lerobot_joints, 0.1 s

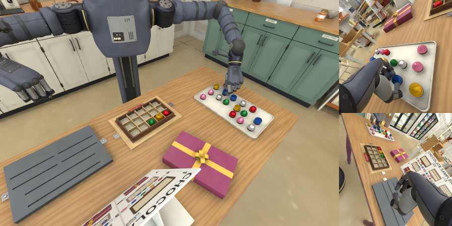R joints 80 70 -60 101 108 -78 -28, 500 -300 179, 0 0 -100, 50 87 0, 0, tips 17 35 107, 18 58 108, 7 43 74, -10 40 66, -21 39 60. L joints 68 94 -83 108 94 -39 -12, 454 445 5, 0 0 -100, -92 38 0, 13, tips 17 -26 107, 17 -65 108, 7 -44 68, -9 -40 61, -21 -40 55. Torso joints 641. Base. Camera 966 -67 515, -64 26 -72, 33 94 4
{"right_j1.pos": 80.2, "right_j2.pos": 69.6, "right_j3.pos": -60.5, "right_j4.pos": 100.9, "right_j5.pos": 108.2, "right_j6.pos": -77.9, "right_j7.pos": -28.2, "right_grip.pos": 0, "right_thumb_x.pos": 17.2, "right_thumb_y.pos": 35.2, "right_thumb_z.pos": 106.7, "right_index_x.pos": 18.3, "right_index_y.pos": 58.1, "right_index_z.pos": 108.1, "right_middle_x.pos": 6.5, "right_middle_y.pos": 43.1, "right_middle_z.pos": 73.9, "right_ring_x.pos": -10.1, "right_ring_y.pos": 40.1, "right_ring_z.pos": 65.8, "right_little_x.pos": -21.1, "right_little_y.pos": 38.8, "right_little_z.pos": 59.6, "left_j1.pos": 67.6, "left_j2.pos": 94.0, "left_j3.pos": -82.9, "left_j4.pos": 108.1, "left_j5.pos": 94.4, "left_j6.pos": -38.5, "left_j7.pos": -12.4, "left_grip.pos": 14, "left_thumb_x.pos": 17.5, "left_thumb_y.pos": -26.1, "left_thumb_z.pos": 106.6, "left_index_x.pos": 17.4, "left_index_y.pos": -65.1, "left_index_z.pos": 108.1, "left_middle_x.pos": 6.6, "left_middle_y.pos": -43.6, "left_middle_z.pos": 68.4, "left_ring_x.pos": -9.5, "left_ring_y.pos": -40.1, "left_ring_z.pos": 60.7, "left_little_x.pos": -21.1, "left_little_y.pos": -39.6, "left_little_z.pos": 54.9, "t1.pos": 641.3, "forward.pos": 0.0, "left.pos": 0.0, "turn_left.pos": 0.0}

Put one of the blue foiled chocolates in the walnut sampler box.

{"right_j1.pos": 80.2, "right_j2.pos": 69.6, "right_j3.pos": -60.5, "right_j4.pos": 101.0, "right_j5.pos": 108.2, "right_j6.pos": -77.9, "right_j7.pos": -28.2, "right_grip.pos": 1, "right_thumb_x.pos": 17.2, "right_thumb_y.pos": 35.2, "right_thumb_z.pos": 106.7, "right_index_x.pos": 18.2, "right_index_y.pos": 58.0, "right_index_z.pos": 108.1, "right_middle_x.pos": 6.5, "right_middle_y.pos": 43.9, "right_middle_z.pos": 73.8, "right_ring_x.pos": -10.2, "right_ring_y.pos": 40.4, "right_ring_z.pos": 65.3, "right_little_x.pos": -21.6, "right_little_y.pos": 39.5, "right_little_z.pos": 58.9, "left_j1.pos": 69.0, "left_j2.pos": 94.7, "left_j3.pos": -80.6, "left_j4.pos": 109.1, "left_j5.pos": 94.8, "left_j6.pos": -41.8, "left_j7.pos": -11.5, "left_grip.pos": 10, "left_thumb_x.pos": 17.1, "left_thumb_y.pos": -27.7, "left_thumb_z.pos": 105.4, "left_index_x.pos": 17.6, "left_index_y.pos": -61.0, "left_index_z.pos": 106.6, "left_middle_x.pos": 6.6, "left_middle_y.pos": -43.6, "left_middle_z.pos": 66.8, "left_ring_x.pos": -10.0, "left_ring_y.pos": -40.6, "left_ring_z.pos": 60.1, "left_little_x.pos": -20.7, "left_little_y.pos": -40.0, "left_little_z.pos": 54.5, "t1.pos": 641.3, "forward.pos": -0.2, "left.pos": 0.0, "turn_left.pos": 0.0}
